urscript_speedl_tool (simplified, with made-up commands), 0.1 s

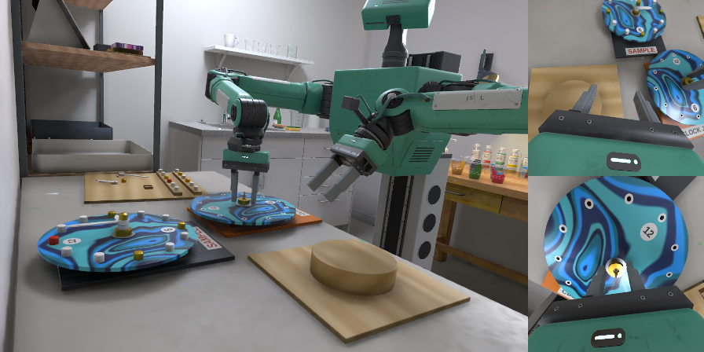R -32 235 889, 0 100 0, -99 0 11, 38. L 126 152 686, -64 75 -17, -26 0 97, 70. Base. Camera 292, 2 19 98, 100 -8 0

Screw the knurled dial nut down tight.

right: speedl(in_tool([0.000, -0.005, -0.001, 0.00, 0.00, -0.13]), a=5)
right: rq_move(166)
left: speedl(in_tool([0.000, 0.000, 0.000, 0.00, 0.00, 0.00]), a=5)
left: rq_move(93)
set_base([0.000, 0.000, 0.00])
